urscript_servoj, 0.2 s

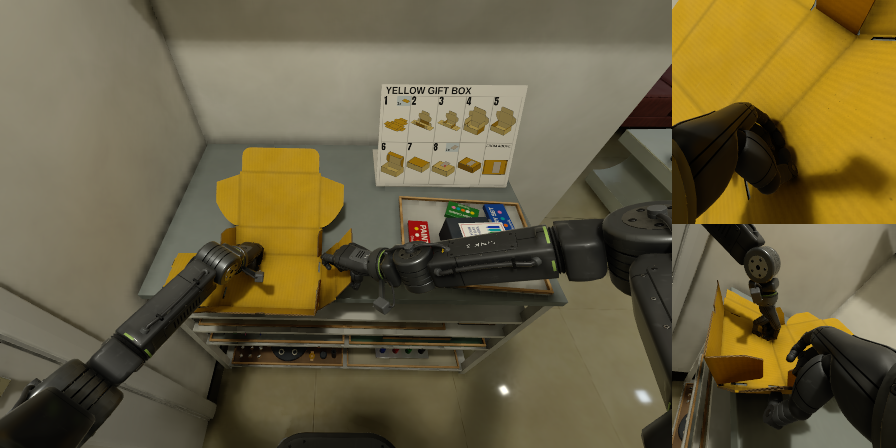R joints 75 36 -118 104 -7 -15 88, 455 -3 868, 10 30 -95, 53 79 31, 26, tips 13 12 91, 13 65 92, 5 37 63, -8 34 55, -18 33 50. L joints 20 30 -37 80 23 -46 22, 541 208 756, 0 0 -100, -98 18 0, 0, tips 15 -31 87, 16 -49 87, 6 -37 60, -8 -34 53, -18 -34 48. Torso joints 790. Base. Camera 126 -2 1455, 63 0 -78, 0 -100 0
servoj([1.3058, 0.6218, -2.0662, 1.8072, -0.1146, -0.2547, 1.5350]) # right
rq_move(173) # right
set_thumb([0.013, 0.012, 0.091]) # right
set_index([0.013, 0.065, 0.092]) # right
set_middle([0.005, 0.037, 0.063]) # right
set_ring([-0.008, 0.034, 0.055]) # right
set_little([-0.018, 0.033, 0.050]) # right
servoj([0.3485, 0.5228, -0.6525, 1.3971, 0.4035, -0.7998, 0.3811]) # left
rq_move(255) # left
set_thumb([0.015, -0.031, 0.087]) # left
set_index([0.016, -0.049, 0.087]) # left
set_middle([0.006, -0.037, 0.060]) # left
set_ring([-0.008, -0.034, 0.053]) # left
set_little([-0.018, -0.034, 0.048]) # left
set_torso([0.790])
set_base([0.000, 0.000, 0.0000])

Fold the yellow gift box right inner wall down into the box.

servoj([1.5645, 0.3587, -2.2844, 1.7266, 0.1476, -0.1915, 1.5696]) # right
rq_move(180) # right
set_thumb([0.013, 0.014, 0.090]) # right
set_middle([0.005, 0.037, 0.062]) # right
set_ring([-0.009, 0.034, 0.055]) # right
set_little([-0.017, 0.033, 0.050]) # right
servoj([0.3470, 0.5121, -0.6611, 1.3613, 0.4032, -0.7849, 0.3736]) # left
rq_move(245) # left
set_thumb([0.015, -0.028, 0.090]) # left
set_index([0.015, -0.051, 0.091]) # left
set_middle([0.006, -0.037, 0.058]) # left
set_ring([-0.008, -0.034, 0.052]) # left
set_little([-0.018, -0.033, 0.047]) # left
set_base([0.000, 0.000, -0.0001])
